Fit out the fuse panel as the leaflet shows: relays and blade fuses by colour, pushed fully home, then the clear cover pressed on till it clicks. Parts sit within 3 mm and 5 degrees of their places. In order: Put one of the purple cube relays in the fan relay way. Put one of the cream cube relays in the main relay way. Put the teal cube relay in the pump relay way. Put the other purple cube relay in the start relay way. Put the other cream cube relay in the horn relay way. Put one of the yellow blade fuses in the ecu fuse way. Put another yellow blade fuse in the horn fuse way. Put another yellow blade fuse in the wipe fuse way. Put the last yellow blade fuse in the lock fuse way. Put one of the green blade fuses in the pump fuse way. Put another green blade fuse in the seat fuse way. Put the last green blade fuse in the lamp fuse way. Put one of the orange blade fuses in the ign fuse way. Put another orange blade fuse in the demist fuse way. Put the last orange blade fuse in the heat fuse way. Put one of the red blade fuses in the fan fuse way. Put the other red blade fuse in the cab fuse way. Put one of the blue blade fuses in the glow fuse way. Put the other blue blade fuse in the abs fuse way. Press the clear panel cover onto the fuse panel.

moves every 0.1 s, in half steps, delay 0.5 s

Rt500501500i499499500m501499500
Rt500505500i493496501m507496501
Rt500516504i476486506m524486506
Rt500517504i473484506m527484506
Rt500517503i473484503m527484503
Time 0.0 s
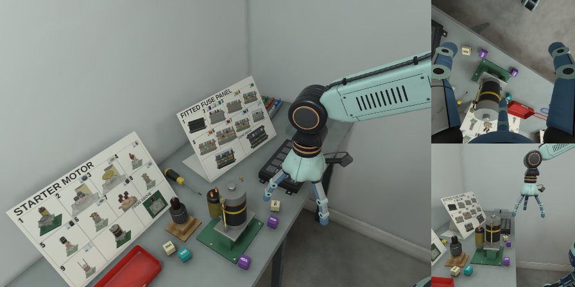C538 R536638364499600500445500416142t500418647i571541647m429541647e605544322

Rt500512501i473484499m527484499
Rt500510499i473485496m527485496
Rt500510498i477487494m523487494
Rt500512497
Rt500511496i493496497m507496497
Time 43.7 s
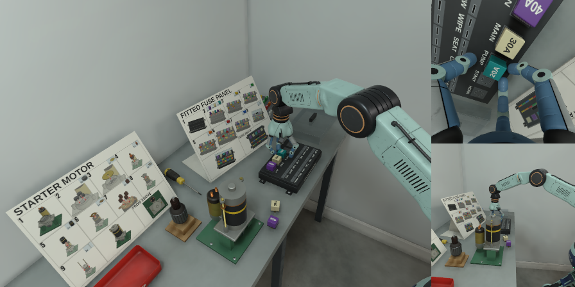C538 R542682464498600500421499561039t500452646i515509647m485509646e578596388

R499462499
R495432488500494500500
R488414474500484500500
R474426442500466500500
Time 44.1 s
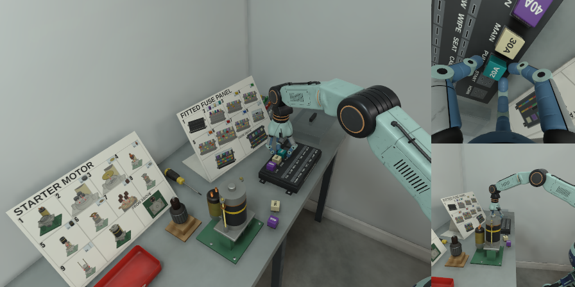C538 R542682464498600500421499561036t500457647i515509647m485509646e578596388

R461452415499450499500
R451474395500440497500
R449492388500436500500
R451498392500438500500
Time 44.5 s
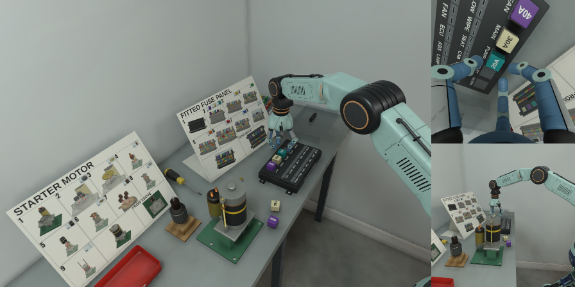C538 R541669461498600500417498556036t500457647i515509647m485509646e578589384

R456500402500444500500
R467500428499458499500
R482500457497474500500
R492500482
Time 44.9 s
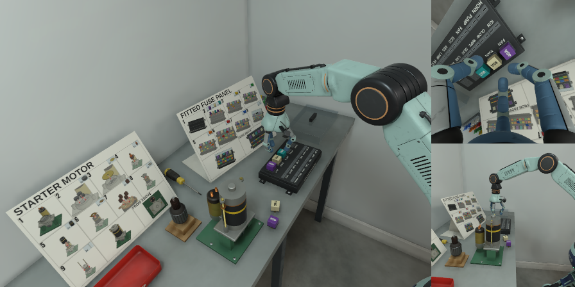C538 R532662440499600500402499517036t500457647i515509647m485509646e576573370

R497500495500498500500
R500500500500500500500
R500500500
hold
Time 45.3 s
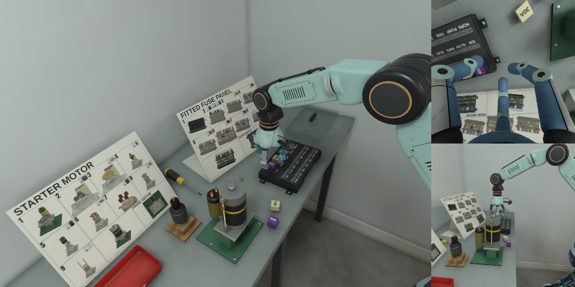C538 R525663424499600500401499485036t500457647i515509647m485509646e575567360

B500499501
B500496503
B500494505
B501491506
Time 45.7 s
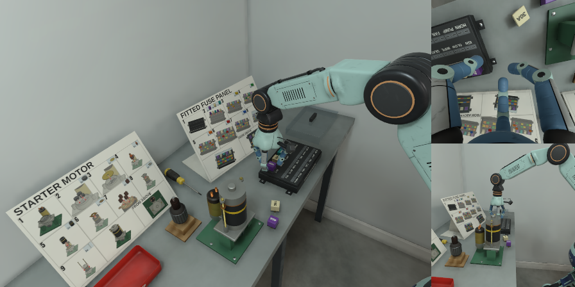C538 R524662423499600500401499483036t500457647i515509647m485509646e575567360

B501489508
B501486510
B501484512
B501482514
B501480516
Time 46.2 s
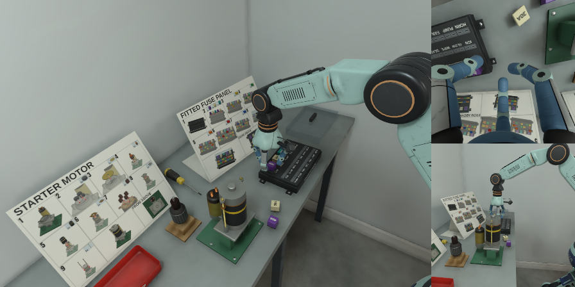C538 R524662424499600500402499482036t500457647i515509647m485509646e575567362

B501477518
B502475519
B502473520
B502472521
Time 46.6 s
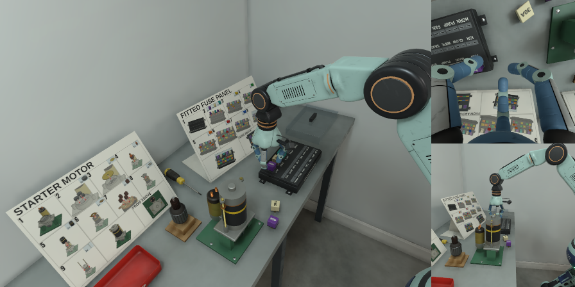C538 R524662426499600500402499479036t500457647i515509647m485509646e577567366

B502470523
B502469524
B502467525
B503465527
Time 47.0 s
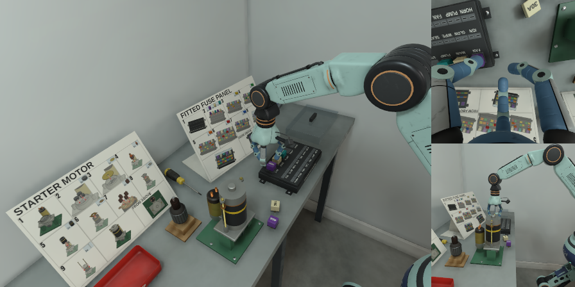C538 R523662430499600500403499474036t500457647i515509647m485509646e580567374

B503464527
B503464528
B503463529
B503462529
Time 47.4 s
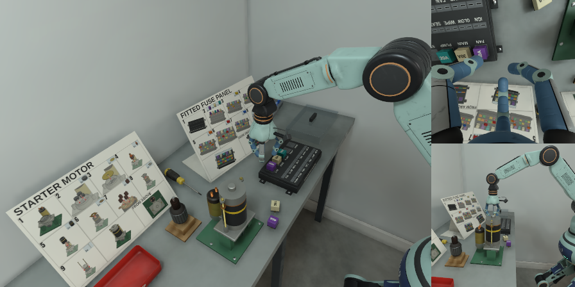C538 R522662436499600500406499467036t500457647i515509647m485509646e582567384

B502461529
B503460530
B503460530
B503461530
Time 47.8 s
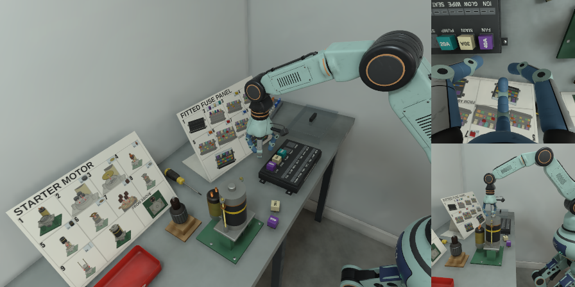C538 R520662442499600500409499459036t500457647i515509647m485509646e584567395

B503461530
B503460531
B503461530
B503462530
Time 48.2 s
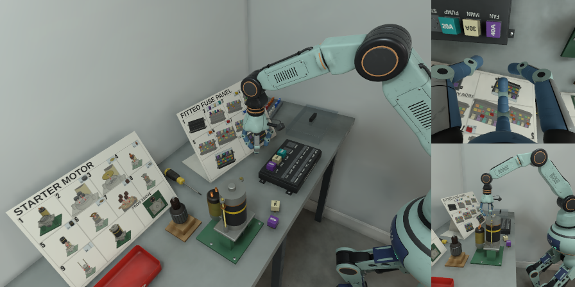C538 R517662449499600500413499451036t500457647i515509647m485509646e586567408

B503462529
B503463528
B502464527
B502466526
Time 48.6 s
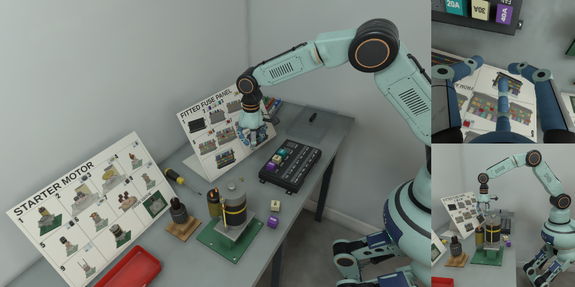C538 R514662455499600499418499443036t500457647i515509647m485509646e586567421

B502467526
B503468524
B502469523
B502471522
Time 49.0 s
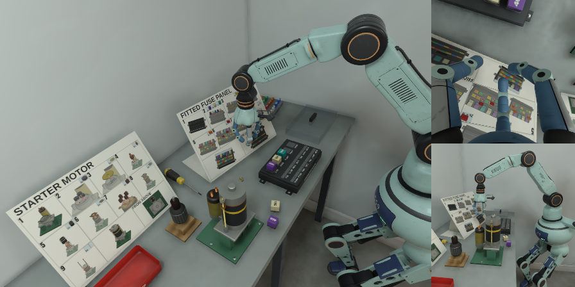C538 R510662460499600499423499436036t500457647i515509647m485509646e585567433

B502474521
B502475519
B501477517
B501479516
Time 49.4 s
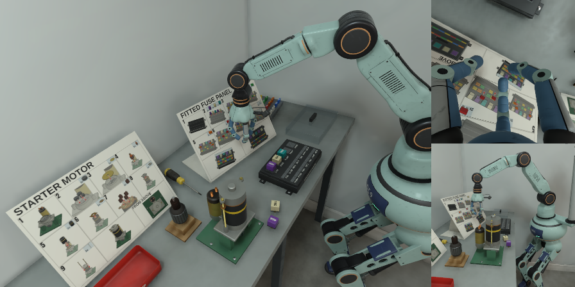C538 R506662465499600499428499430036t500457647i515509647m485509646e583567443

B501482514
B501484512
B501486511
B501488509
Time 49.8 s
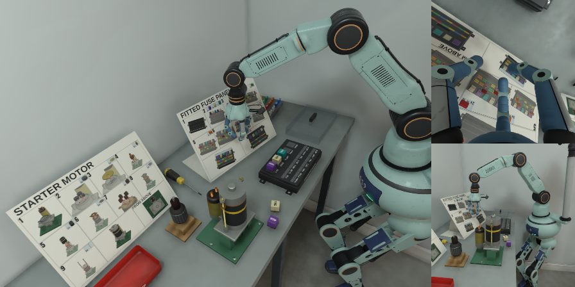C538 R503662468499600499433499426036t500457647i515509647m485509646e581567451

B501491507
B500494505
B500496503
hold
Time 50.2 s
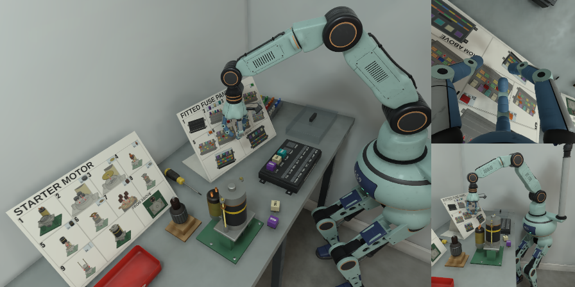C538 R501662471499600499436499423036t500457647i515509647m485509646e580567456

hold
hold
hold
hold
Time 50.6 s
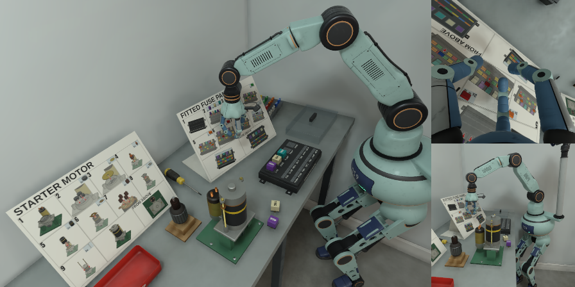C538 R499663472499600499437499422036t500457647i515509647m485509646e579567458

R508504485
R518506468501498501500
R535512440503498505500
R547516414505496507500
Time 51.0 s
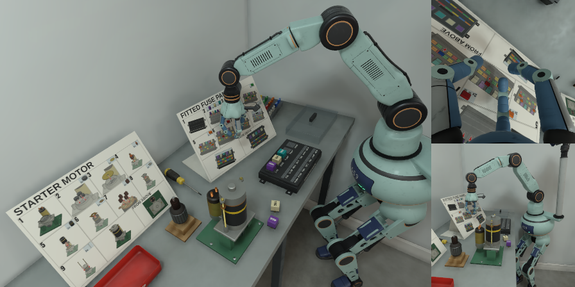C538 R499662472499600499437499422036t500457647i515509647m485509646e579567458

R555520399505496507500
R556522395505496507500
R551522391506496508500
R547522387506496508500
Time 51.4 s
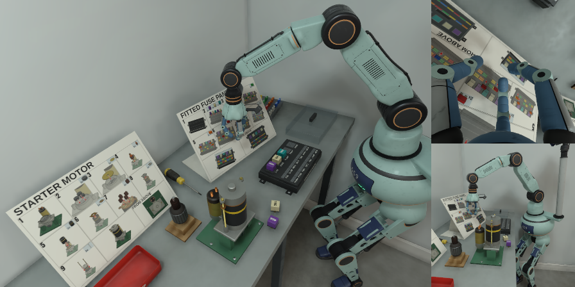C538 R502664467498600500438499422036t500457647i515509647m485509646e582563455

R540522383505496507500
R530522382505496507500
R520524378506496505500
R511524379505496507500
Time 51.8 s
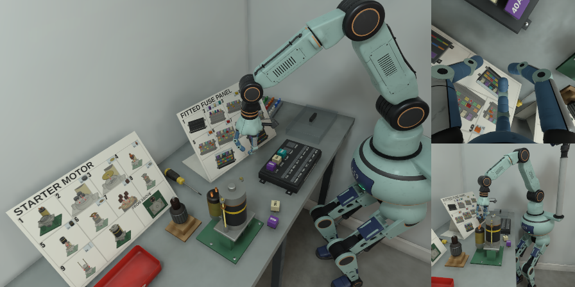C538 R514668445492600504440499420036t500457647i515509647m485509646e592557446

R504524378505496507500
R500522382505496507500
R499520390505496507500
R499520405503496505500
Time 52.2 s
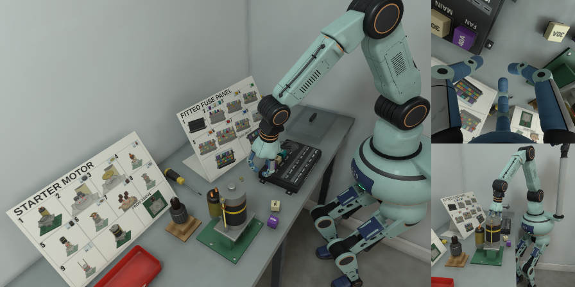C538 R522673420486599509443499418036t500457647i515509647m485509646e593557437

R499520435
R499520467500498503500
R499512489
hold
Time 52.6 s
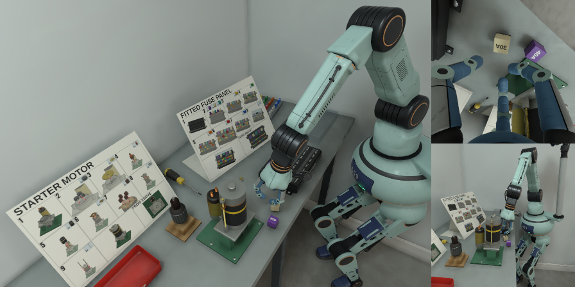C538 R523678393481597513445500416036t500457647i515509647m485509646e589564424

hold
hold
R497514503500502500500
R496530504500504500500
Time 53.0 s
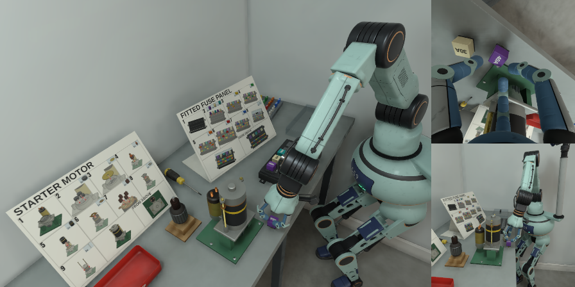C538 R523682381478597514447500415036t500457647i515509647m485509646e587568417

R497536503
R499532501
R499518501
hold
